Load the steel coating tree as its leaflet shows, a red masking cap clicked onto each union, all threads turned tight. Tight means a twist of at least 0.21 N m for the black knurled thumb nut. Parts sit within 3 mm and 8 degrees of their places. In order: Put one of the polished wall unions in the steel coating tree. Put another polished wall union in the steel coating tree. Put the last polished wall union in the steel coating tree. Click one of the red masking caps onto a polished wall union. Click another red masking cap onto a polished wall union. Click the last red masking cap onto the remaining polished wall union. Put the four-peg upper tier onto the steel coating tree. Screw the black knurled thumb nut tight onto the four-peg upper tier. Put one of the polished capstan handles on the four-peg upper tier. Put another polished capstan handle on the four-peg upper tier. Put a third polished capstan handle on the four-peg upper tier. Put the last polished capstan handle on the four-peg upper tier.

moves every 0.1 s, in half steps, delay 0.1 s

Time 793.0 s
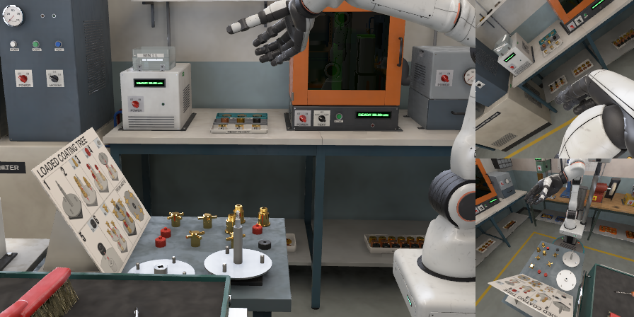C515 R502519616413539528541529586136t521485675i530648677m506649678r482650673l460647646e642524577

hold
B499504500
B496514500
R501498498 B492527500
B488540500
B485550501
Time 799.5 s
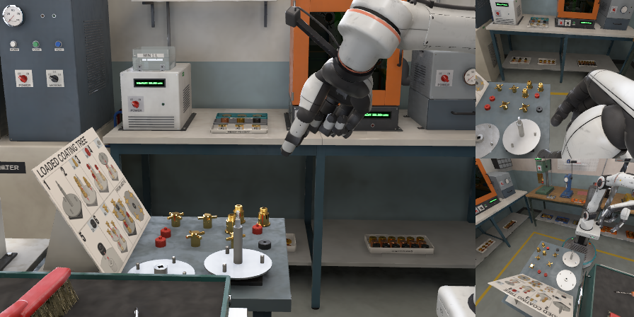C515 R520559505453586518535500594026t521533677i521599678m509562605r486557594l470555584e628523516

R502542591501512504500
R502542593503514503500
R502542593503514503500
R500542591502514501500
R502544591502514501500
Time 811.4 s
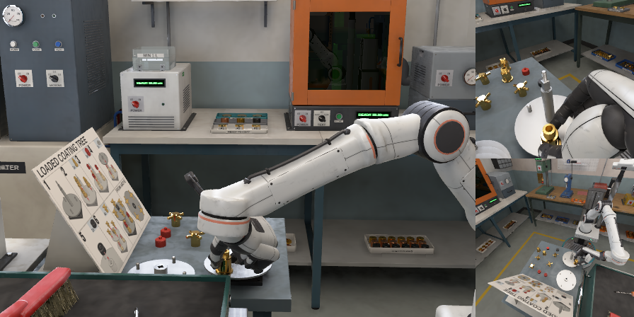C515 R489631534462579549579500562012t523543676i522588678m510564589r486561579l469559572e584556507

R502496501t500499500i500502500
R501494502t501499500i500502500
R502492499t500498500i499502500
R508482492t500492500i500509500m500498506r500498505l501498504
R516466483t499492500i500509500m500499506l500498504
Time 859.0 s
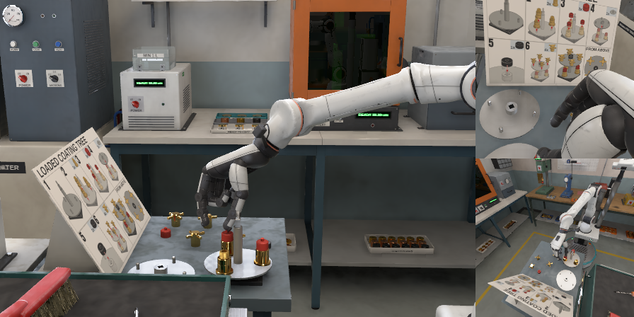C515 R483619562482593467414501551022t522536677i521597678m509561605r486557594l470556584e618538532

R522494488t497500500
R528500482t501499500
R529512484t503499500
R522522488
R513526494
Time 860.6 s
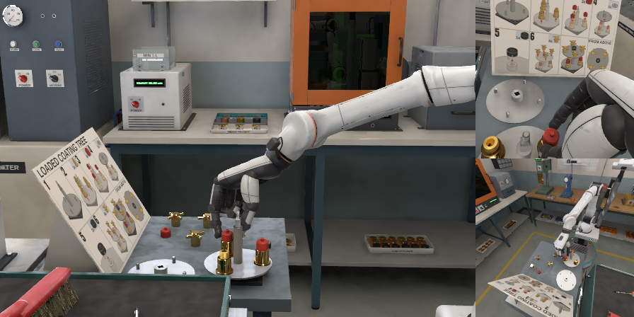C515 R489625559480593468414500552012t521542676i522590679m509562605r486557594l470556584e624536530

Rt500504500i500499499
Rt500503499i501493498
Rt501511497i503484496m500500497r500501497l500500498
Rt502520493i504475492m500499495r500500496l501500496
R502496499t502523492i504473491r500500496
R502492499m500500495r500500496l501501496
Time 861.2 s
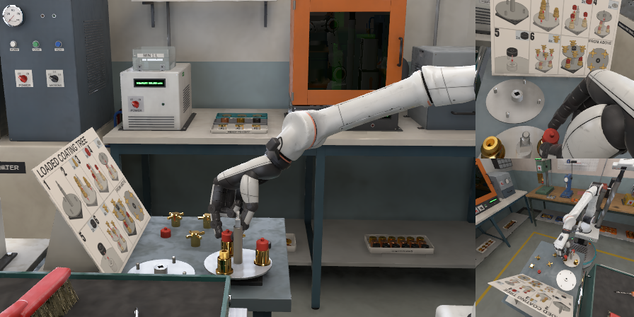C515 R489625559481593468414500552008t522545676i523587678m509562603r486557591l470556582e624536530

R502486499i504475491m500500495r500500496l501501496
R502482499t503523493r500501496
R504486501m500500496r500501496l500501497
Rm500500496r500501496l500501497
R502496499
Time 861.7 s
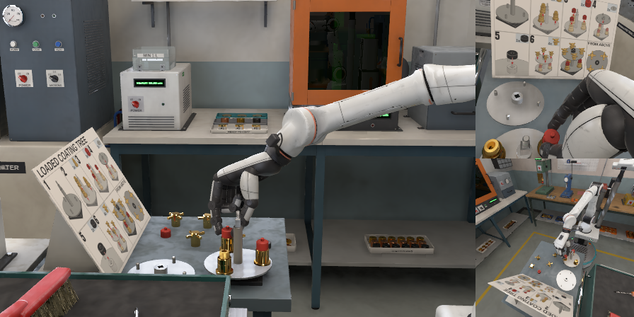C515 R489623558480593468414500552007t521545676i523586678m510561596r486558585l470557576e625536529

Rm500501496r499501497l500501497
hold
R502496501m500501497r499502498l500501498
R502502501m500502498r500502498
R502508501
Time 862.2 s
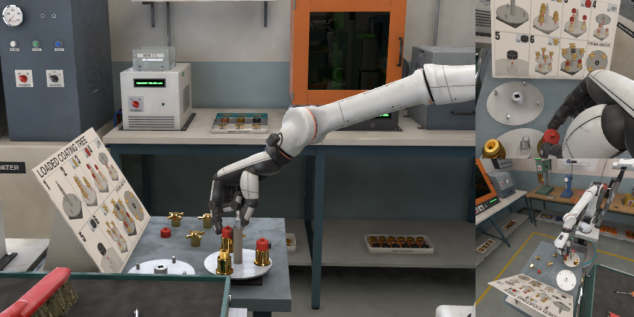C515 R489622559480593468414500552008t521545676i523586678m510563590r486559581l469559572e625536529

R502512499
R502510499
hold
hold
Rt503520494i502479493r499501499
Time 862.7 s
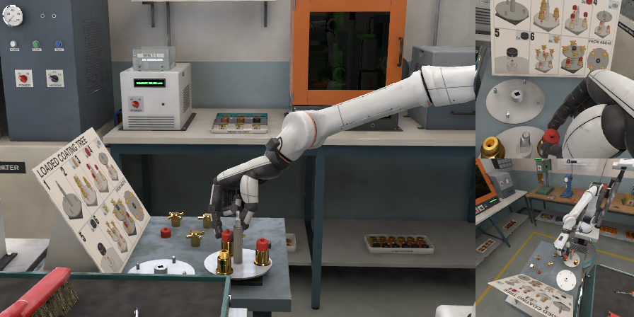C515 R489625559480593468414500552009t521545676i523586678m510564589r486560580l469559572e624536530

Rt501508498i501491498r500501500
R504498499t500499500i501500500r500499500
R504496499i501501500r500499500
R502494499t500498500i500501499
R502492501t500498500i500501499
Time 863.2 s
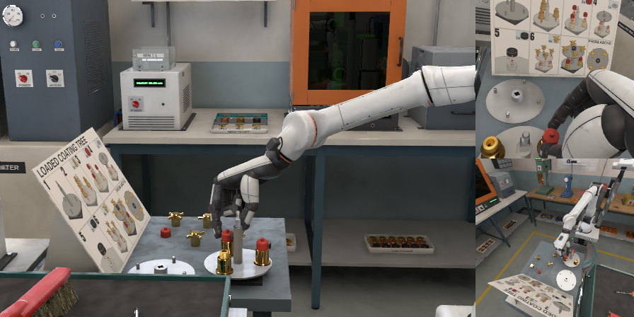C515 R489625559480593468414500552012t522544676i523589679m510564589r486560580l469559572e624536530

R505482505t500495500i500504500m500500501r500500501l500500501
R505472511t500492500i499510500m500500503r500499502l500499502
R501470520i499508500m499497510r500498509l501497507
R492474531500502500500m499497511r500498507l501498505
R477482544501506498500i499500500m499498511l501498508
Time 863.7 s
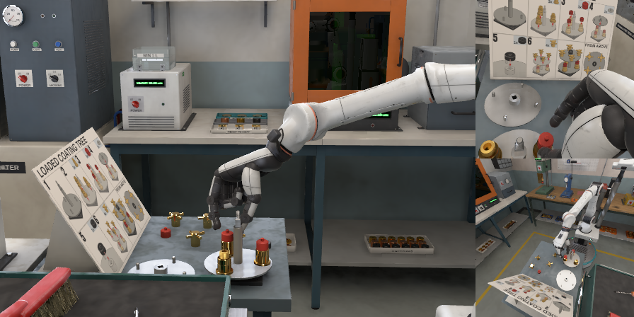C515 R489620561480593468414500552023t521536676i522598678m509563593r486558583l469557575e625536530

R461494556505512496500m500500503r500500503
R452506567507516496500m500500503r500500503l501499505
R445512573509520495500m500501503r500500503
R441516574509522495500r500500503
R441516572509522495500r500500503l500500501
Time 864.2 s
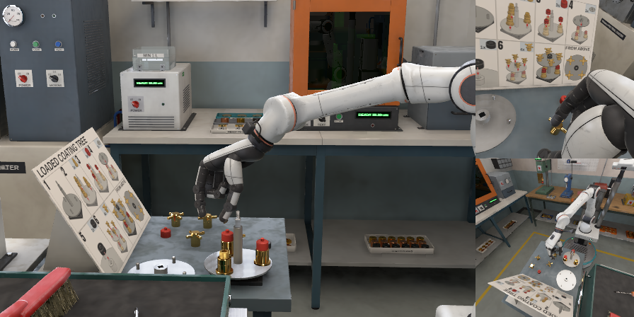C515 R479619577481595474421501561024t521535676i521599678m509561603r486557591l470555584e612540536

R441516574509522495500
R441516574509520495500
R444516569509520495500
R449514564509518495500
R460510550508512498500
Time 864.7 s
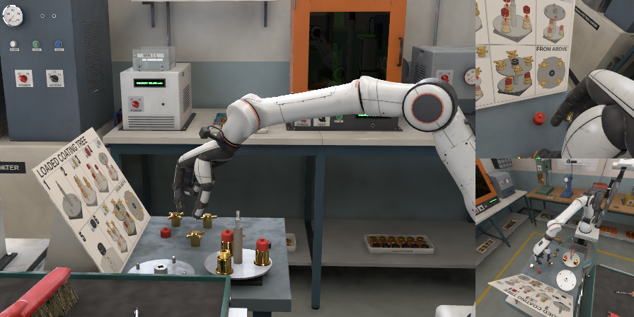C515 R462624597483597483434502575024t521535676i521599678m509562605r486557594l470555585e593551545

R471506537506508500500
R485502521
hold
hold
hold
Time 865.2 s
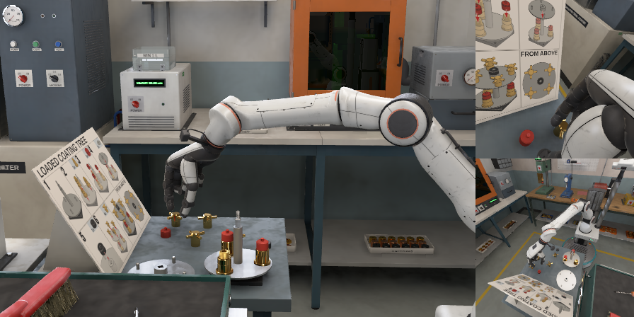C515 R456626606483598487439500579024t521535676i521599678m509562605r486557594l470555585e585558549

R492506494500500500500
R482514488
R475528484
R472534483
R477540485
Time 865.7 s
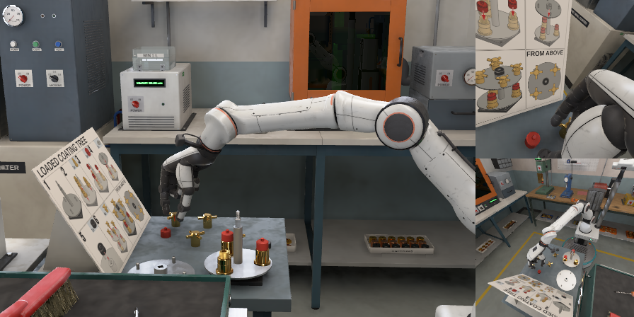C515 R452630604484598487439500579024t521535676i521599678m509562605r486557594l470555585e582561549

R485538492
R495532495
R499522496
R499508496
hold
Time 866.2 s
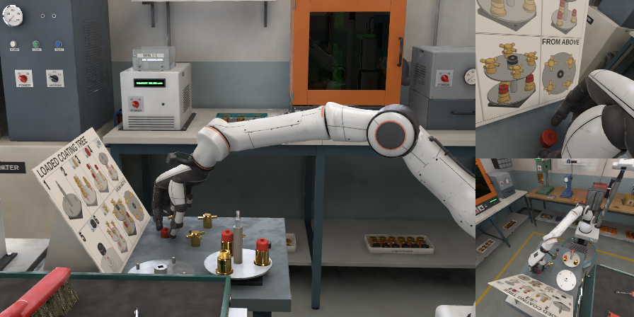C515 R448639602484598487439500579024t521535676i521599678m509562605r486557594l470555585e578564549

R502498499
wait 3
Rt500504501i500494500
hold
Rt500504500i500494500
Rt500506500i500494500
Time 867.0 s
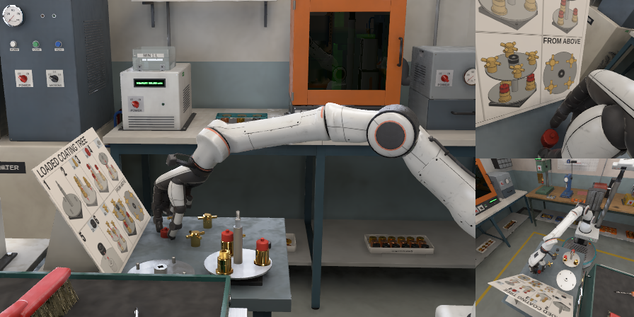C515 R448640602483598487439500579019t521537677i522595678m509562605r486557594l470555585e578564549

Rt500506500i500494500
Rt500505500i500493500
Rt500505500i501493500
Rt500504498i501495498
Rt501512496i502489496m500500497r500500497l501501497
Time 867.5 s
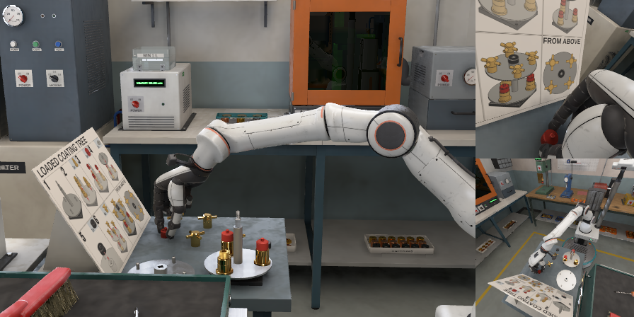C515 R448640602483598487439500579010t522543677i522588679m509562605r486557594l470555585e578564549

Rt501519494i502483494m500500495r500500496l501501496
R503488497t501520494i502482494r500500496
R505470495m500500495r500500496l501501496
R510452485500496500500t502519495m500500496r500500496
R520442466500488500500m500500496r500501496l501501497
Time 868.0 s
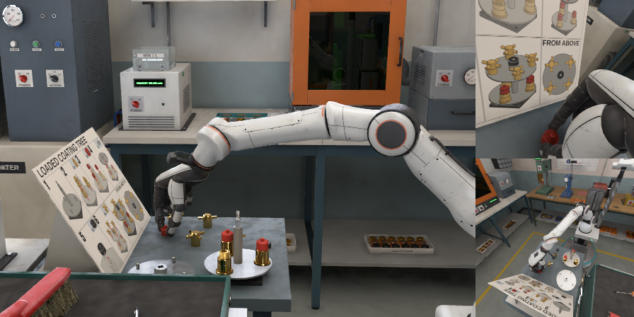C515 R448637601483598487439500579008t521544676i522586678m509562600r486557589l470556580e579563548

R533440445500480500500m500500496r500501496l500501497
R540438433500472500500
R545438428500466500500i503482494m500500496r499501496l500501497
R546438425498462499500m500500496l500501497
R547440423498462499500
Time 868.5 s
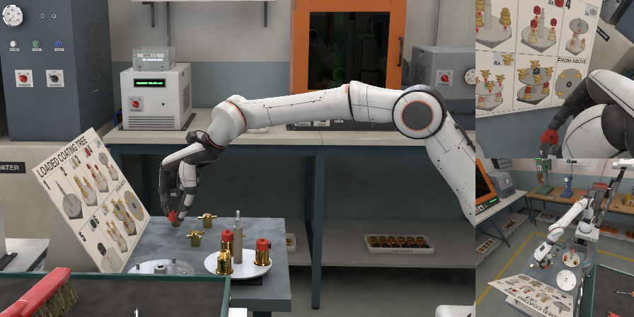C515 R456622587485598485424498565009t522545676i522586678m509563594r486558583l470558575e591552542

R545446423498462499500m500501497r500502498l500501498
R548450418498462499500
R548456418498464499500
R551462414498462499500
R551468414497462497500
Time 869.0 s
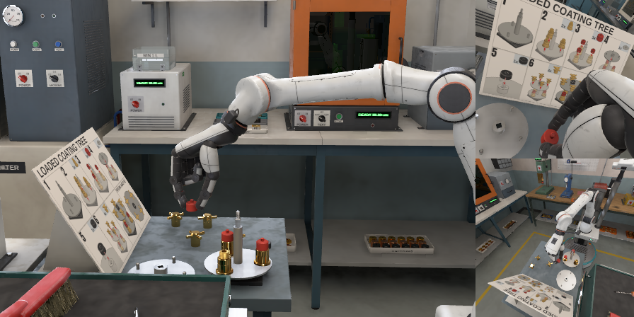C515 R469608565491598482407498536009t522545676i522586678m509564590r486560580l469560572e605542536

R551476414497464497500
R552486411498464499500
R548500418498466499500
R538516436498470499500
R527534455495476497500
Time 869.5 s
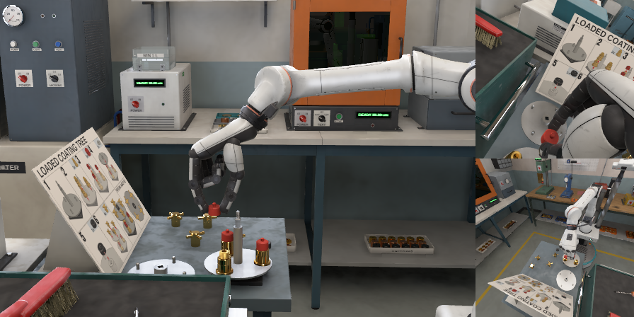C515 R483603542498598481400499503009t522545676i522586678m509564590r486560580l469560572e617538530

R518552474495480497500
R509560489498486499500
R503558497498492499500
R502540501
R502518501
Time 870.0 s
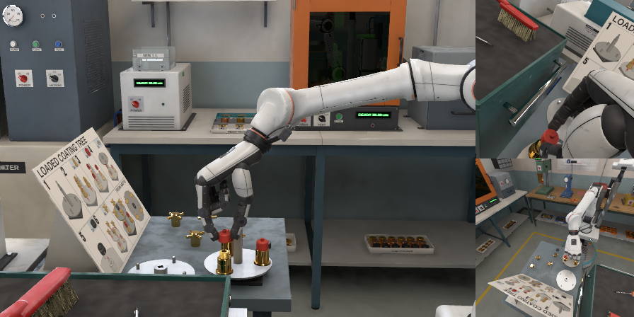C515 R487616535503598480401500487009t522545676i522586678m509564590r486560580l469560572e616538530

hold
R502498499501500502500
hold
hold
R502506499
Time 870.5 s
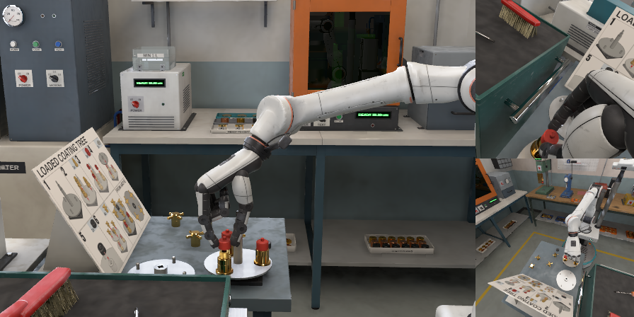C515 R487619535502598479401499487009t522545676i522586678m509564590r486560580l469560572e616538530

R500516500
R501524502
R502522501
R504514501
R502502499
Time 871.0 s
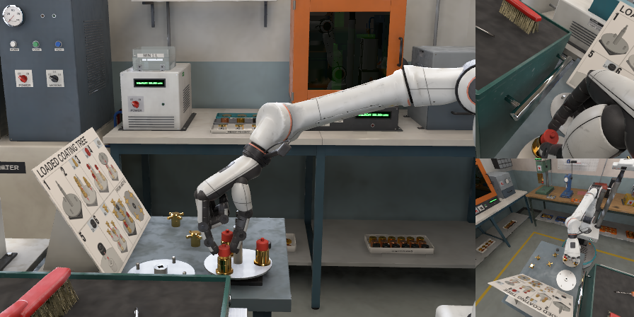C515 R487624535502598479401500487009t522545676i522586678m509564590r486560580l469560572e614539531

hold
hold
Rt501514496i502486496
R502496501t500505499i500495499
Rt500499500i500501500
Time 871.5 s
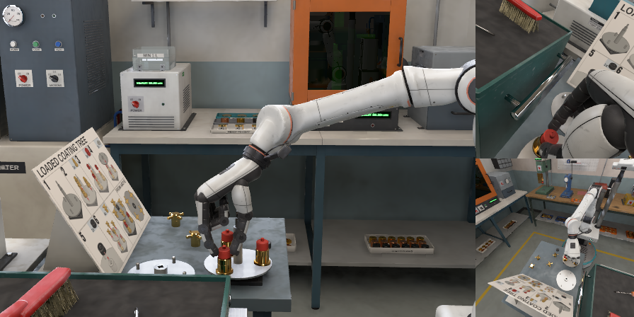C515 R487624535502598479401499487009t522544676i522586678m509564590r486560580l469560572e614539531

R502494499i500501500
R502494499t500498500i500501500
R502492499t500498500i500502500
R499486498t500495500i499506500m500499502r500499502l500499502
R495478497t500493500i499508500m500501505r500498506
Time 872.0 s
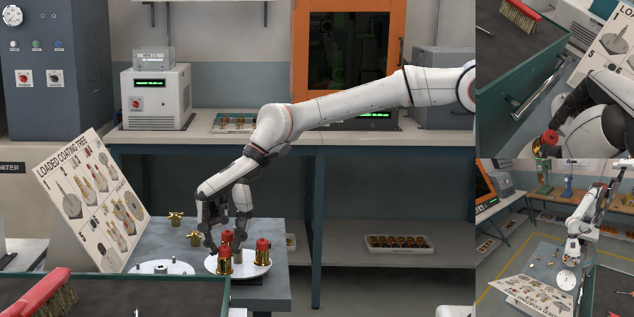C515 R487623535502598479401499487013t522542677i522589679m509564590r486560580l469560572e615539531

R482474496t500496500m500500507r500498505l501497507
R474478497m500496508r500498509l501498504
R472486495m500497507l501498507
R476496496m500498506r500500506l501499506
R487506497500500500500r500500503
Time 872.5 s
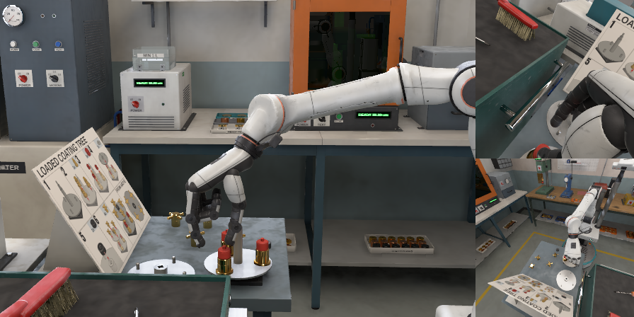C515 R482618534502598479401500487021t521536677i521598679m509560599r486557590l470556579e611540531

R496514499m499500503r500500502
R502520499m499501502l500500501
R502530499m500501502
R502532499
R501528498t498501500m500501502
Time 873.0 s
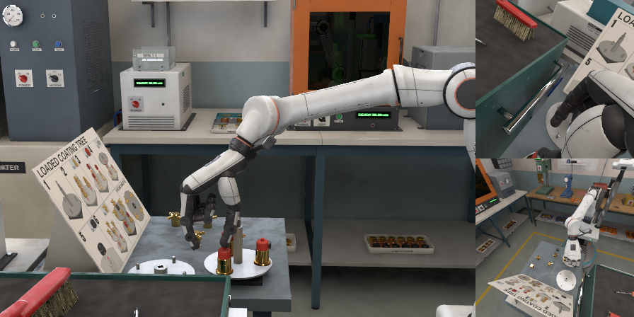C515 R480619534503598480401500487022t523536676i521598679m509560604r486557593l470555584e608541532

R501512498
R501498498
R506492498t497500501
R513488501t498501501m500501500
R524492504
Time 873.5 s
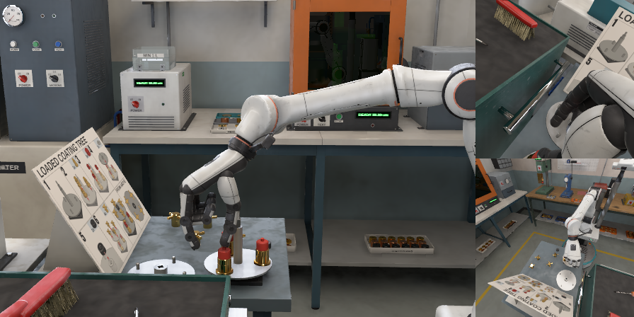C515 R480619534504598480401501487022t521536677i521598679m509561605r486557593l470555584e609541531

R535500505t501500500
R534512503
R526520503
R513526503
R505526503
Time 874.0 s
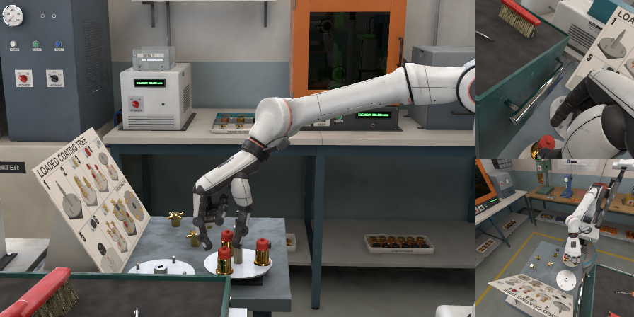C515 R487621535502598480401499487022t521536677i521598679m509562605r486557593l470555584e615538530

R502516501
R502504499
hold
hold
Rt500504500i500495500
Rt500506500i500492500
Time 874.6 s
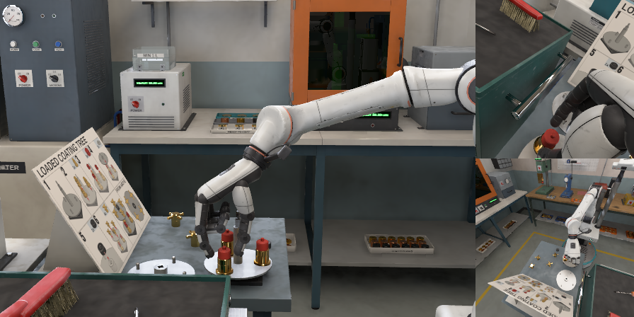C515 R487625535503598479401500487022t521536677i521598679m509562605r486557593l470555584e614539531

Rt500506499i500492499
Rt501506499i501492499
Ri501493500
Rt500498500i500499500
Rt501507498i501492497m500500498r500500499l500500499
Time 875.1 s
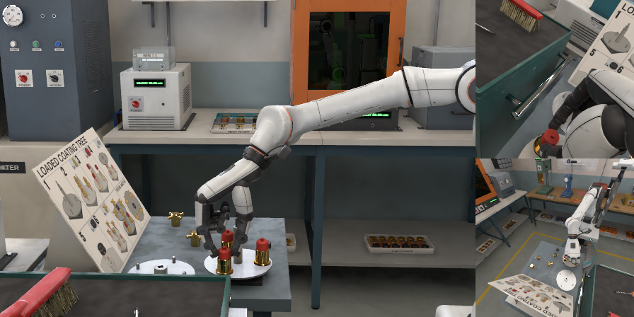C515 R487624535503598480401500487010t521543676i522588679m509562605r486557593l470555584e614539531

Rt502517495i503483494m500499495r500500496l501500496
Rt503524493i504478492m500499495l501501496
R502492501t502523493m500500495r500500496l501501496
R502488499t502523493i503477492m500500495r500500496l501501496
R502484499m500500496r499500496
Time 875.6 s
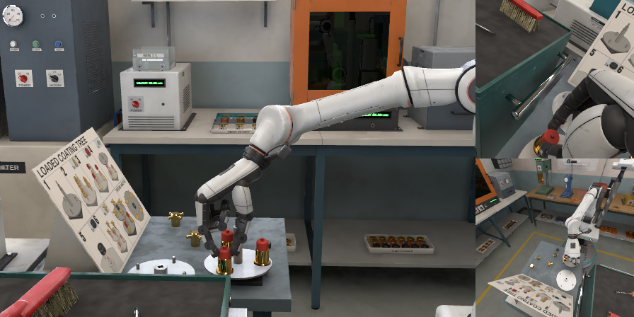C515 R487624535503598480401500487008t521545676i523586678m509562599r486557589l470556579e614539531

R502484499m500500496r499501496l500501497
Ri504478492m500500496r500501496l500501497
R502494501
R502496501m500500496r500501497l500501497
hold
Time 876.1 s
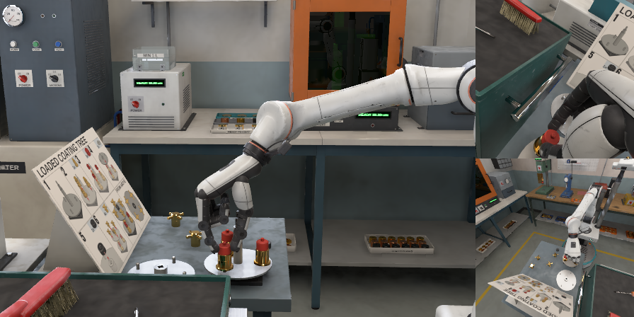C515 R487622535503598480401500487008t521545676i523586678m510562593r486558583l470558575e615538530

Rt503523493m500501497r499502498l500501498
hold
hold
R502498501m500501499r500502498
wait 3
R502504499
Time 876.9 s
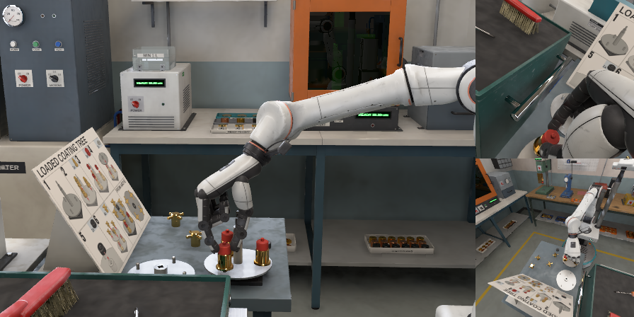C515 R487622535503598479401500487009t521545676i523586678m510564589r486561579l469559572e615538531

R504510499
R504510501
R502506501
hold
Rt504523493
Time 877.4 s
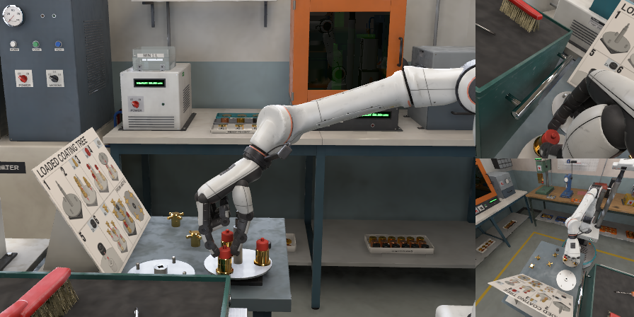C515 R487624535502598479401500487009t521545676i523586678m510564589r486561579l469559572e615539531

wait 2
Rt501512497i501488497
Rt499500500i500499500
R502496501t500499500i500501500
Rt500498500i500501500
R502496499t500498500i500501500
R502492499t500498500i500502500
